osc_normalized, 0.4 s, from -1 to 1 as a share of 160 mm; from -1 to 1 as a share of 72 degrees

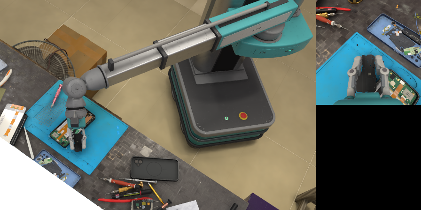R 471 -848 40, 78 -5 -63, -6 -100 0, 24. Camera 982 -867 1227, -45 23 -86, 21 97 15

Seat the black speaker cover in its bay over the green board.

[-0.108, -0.138, -0.016, -0.005, 0.012, 0.298, 0.58]
